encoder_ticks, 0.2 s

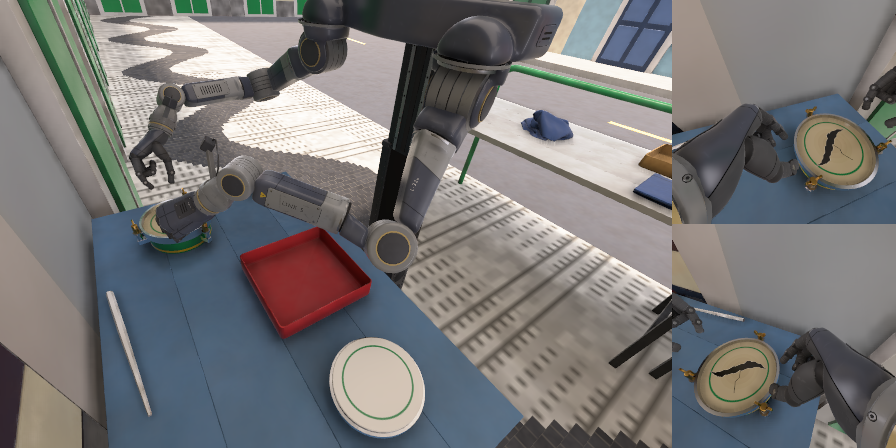R joints 75 61 -84 79 94 -52 1, 541 -307 116, -2 56 -83, 100 3 0, 22, tips 15 19 125, 16 69 126, 6 43 75, -10 40 66, -21 40 60. L joints 12 42 -59 82 30 -54 56, 548 -104 117, -5 -57 -82, -99 11 -2, 22, tips 15 -19 125, 16 -69 126, 6 -43 74, -10 -40 66, -21 -39 60. Torso joints 650. Base. Camera 624 513 577, -51 -58 -64, -78 62 7
2898,2745,1089,2943,3122,1456,2055,22,15,19,125,16,69,126,6,43,75,-10,40,66,-21,40,60,2181,2527,1374,2982,2390,1433,2685,22,15,-19,125,16,-69,126,6,-43,74,-10,-40,66,-21,-39,60,650,0,0,2048

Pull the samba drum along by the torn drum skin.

2899,2745,1088,2945,3119,1458,2058,18,15,24,125,15,68,126,6,43,74,-10,41,66,-21,40,59,2162,2534,1384,2959,2408,1441,2691,18,15,-24,125,15,-68,126,6,-44,75,-10,-41,66,-21,-39,60,650,0,0,2048
